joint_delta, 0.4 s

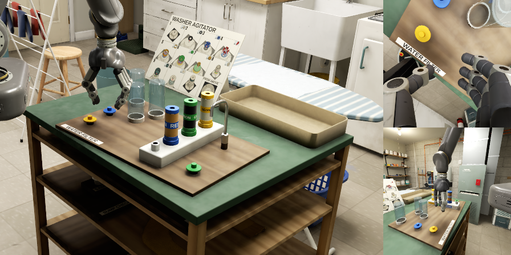R joints -39 25 -3 128 -5 32 41, 391 251 134, 0 0 -100, 97 -25 0, 51, tips 0 -38 176, 30 37 178, 0 36 178, -30 37 178. Torso joints 880. Base. Camera 280 -1326 754, 22 88 -41, 97 -22 5

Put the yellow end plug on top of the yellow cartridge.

R401556504497523438613499t500500500i500500500m500500500r500500500 B500500500
